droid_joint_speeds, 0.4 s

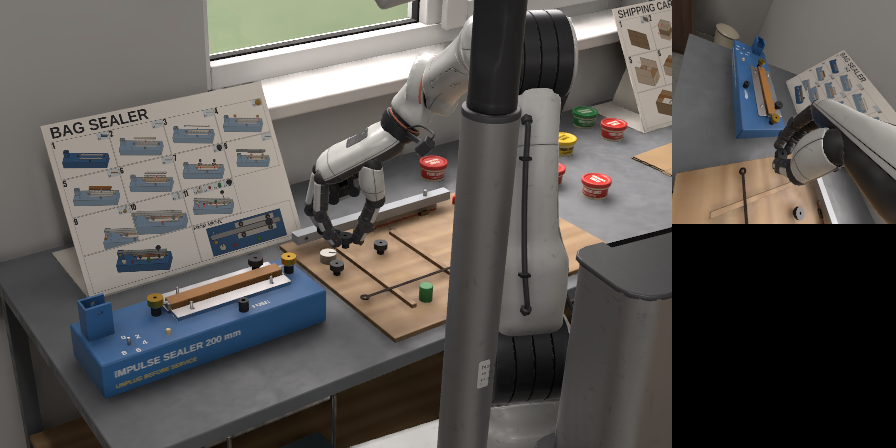R joints 17 6 113 24 69 -119, 547 -8 117, 1 -1 -100, 49 87 -1, 15, tips 20 50 176, 33 85 178, 9 87 178, -15 61 80, -31 59 73. Torso joints 388. Base. Camera -729 631 887, 80 -39 -47, -43 -90 1

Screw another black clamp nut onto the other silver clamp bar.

[-0.18, 0.18, -0.27, -0.27, 0.46, -0.48, 1.00, 0.000, 0.000, 0.000, 0.000, 0.000, 0.000, 0.000, 0.000, 0.000, 0.000, 0.000, 0.000, 0.000, 0.000, 0.000, 0.000, 0.000, 0.000, 0.000]
